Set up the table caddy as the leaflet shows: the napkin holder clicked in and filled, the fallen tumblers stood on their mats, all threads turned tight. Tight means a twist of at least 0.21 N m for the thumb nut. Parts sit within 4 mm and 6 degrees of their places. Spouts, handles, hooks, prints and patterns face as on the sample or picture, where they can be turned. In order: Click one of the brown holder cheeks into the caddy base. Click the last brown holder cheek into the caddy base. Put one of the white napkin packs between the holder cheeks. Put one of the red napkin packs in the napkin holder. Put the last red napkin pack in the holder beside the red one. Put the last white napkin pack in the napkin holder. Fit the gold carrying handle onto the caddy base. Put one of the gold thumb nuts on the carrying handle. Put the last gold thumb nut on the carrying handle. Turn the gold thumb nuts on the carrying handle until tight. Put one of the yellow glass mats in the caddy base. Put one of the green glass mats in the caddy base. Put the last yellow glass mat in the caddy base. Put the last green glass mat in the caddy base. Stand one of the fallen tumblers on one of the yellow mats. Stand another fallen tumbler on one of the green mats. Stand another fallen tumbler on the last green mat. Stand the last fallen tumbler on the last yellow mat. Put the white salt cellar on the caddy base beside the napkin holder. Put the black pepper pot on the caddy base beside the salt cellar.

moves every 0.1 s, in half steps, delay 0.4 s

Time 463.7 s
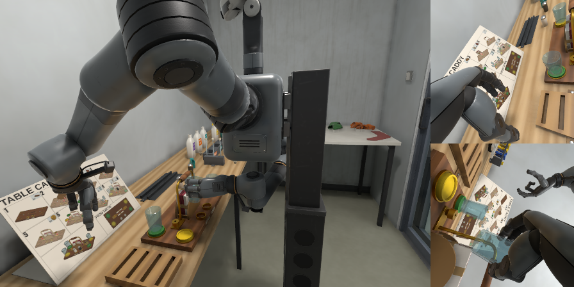C516 R476597429438524574422485439045t517514624i526576625m506576624r485576621e575584481 L413580375499600500546500411072t517498623i528410625m506409624r487460566e489489315

R494534495
R499516503
hold
hold
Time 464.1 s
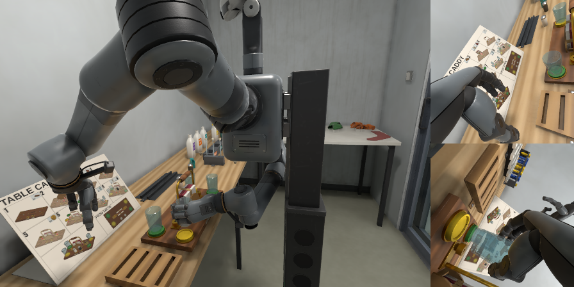C516 R468609414436530571425499434045t517514624i526576625m506576624r485576621e564587469 L413580375500600500546500411072t517498623i528410625m506409624r487460566e489490315

hold
hold
R498506501498500497500
R496514501499500496500
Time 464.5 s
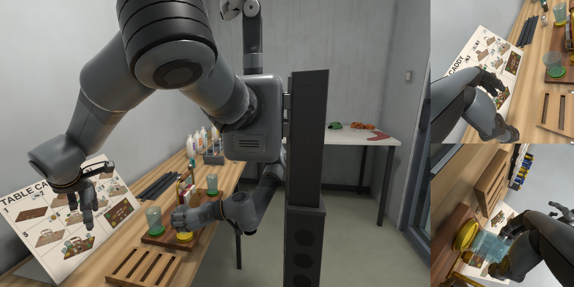C516 R467613413437530571425500433045t517514624i526576625m506576624r485576621e562587469 L413580376500600500546500411072t517498623i528410625m506409624r487460566e489490315

R496516501
R497514499499498498500
R500514500
R500514500
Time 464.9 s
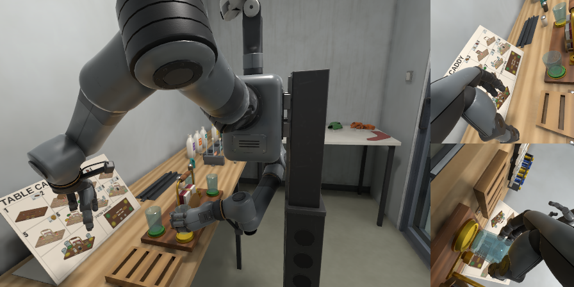C516 R467614413437531571426501433045t517514624i526576625m506576624r485576621e563587469 L413580375500600500546500411072t517498623i528410625m506409624r487460566e489490315

hold
R500502500
hold
hold
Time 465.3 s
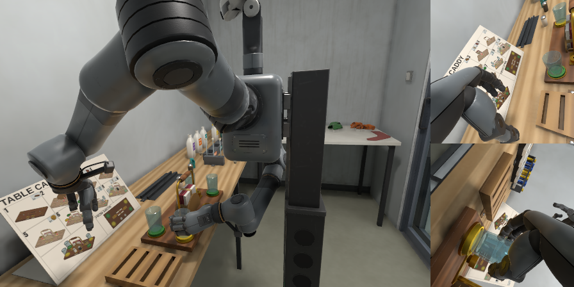C516 R466617413437533570426502433045t517514624i526576625m506576624r485576621e562587469 L413580375500600500546500411072t517498623i528410625m506409624r487460566e489490315

Rt501516498i500492499m500495499r500499500
Rt500505500i500497500m500498500
Rt500499500i500501500m500501500r500501500
Rt500499500i500501500m500501500r500501500
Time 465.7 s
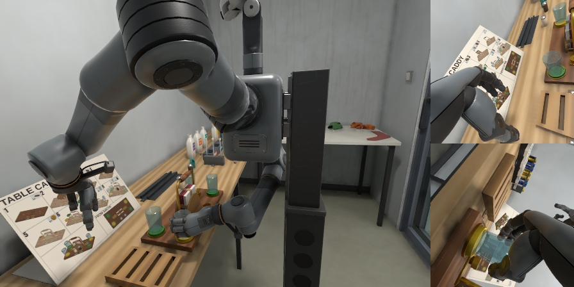C516 R466618413437533570426502433045t517514624i526576625m506576624r485576621e561587469 L413580375500600500546500411072t517498623i528410625m506409624r487460566e489490315

Rt500499500i500502500m500502500r500502500
Rt500498500i500502500m500502500r500503500
Rt500495500i501506500m500506500r499506500
Rt500491500i501511500m500511500r499511500
Ri501510500r499510500
Rt500496500
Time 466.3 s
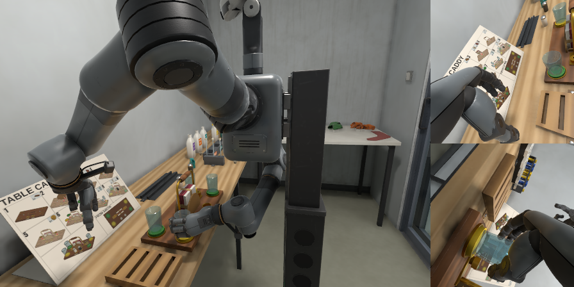C516 R466618413437533570426502433050t517512624i526578625m506578625r485578621e561587469 L413580375500600500546500411072t517498623i528410625m506409624r487460566e489490315

hold
hold
hold
Re479506512
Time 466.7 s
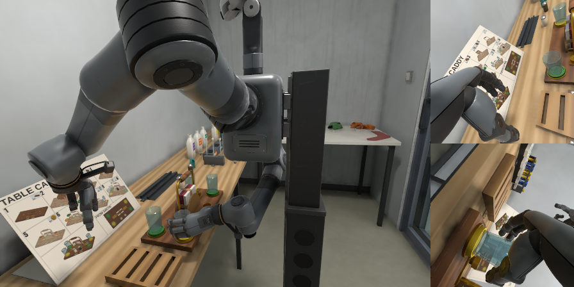C516 R466618413437533570426502433068t517504624i527589625m506589625r484589621e561587469 L413580375500600500546500411072t517498623i528410625m506409624r487460566e489490315

Re456512525
Re445514530
Re443512527
R500500500e442510525
R505494494e456506513
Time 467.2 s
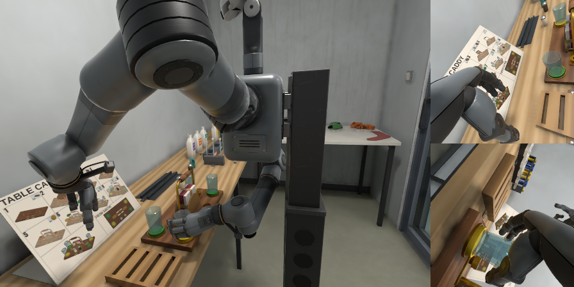C516 R466618413437533570426501433070t517503624i527590625m506590625r484590621e560588470 L413580375500600500546500411072t517498623i528410625m506409624r487460566e489490315

R513486487e482500498
R520478479e501498484
R524474474
R525468473
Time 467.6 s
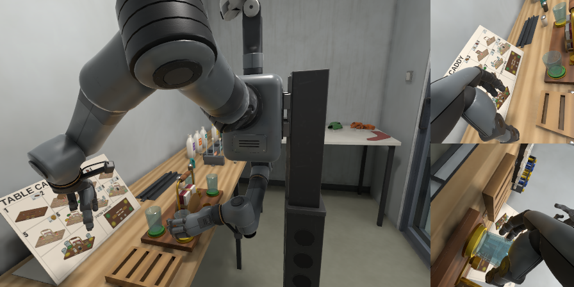C516 R466618413437533570426501433070t517503624i527590625m506590625r484590621e548590476 L413580375500600500547500411072t517498623i528410625m506409624r487460566e489490315

R522464475
R520458476
R516448481
R513448487
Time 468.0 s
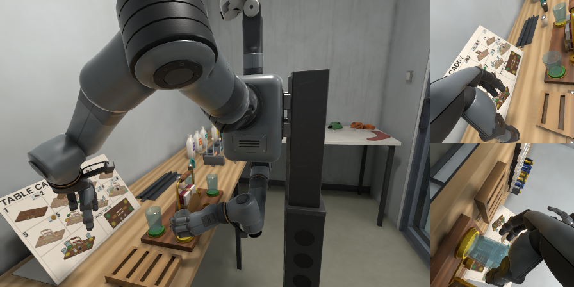C516 R470614408437533570426501433070t517503624i527590625m506590625r484590621e547590474 L413580375500600500546500411072t517498623i528410625m506409624r487460566e489490315

R510454490
R508468494e514496485
R503486498e514496488
hold
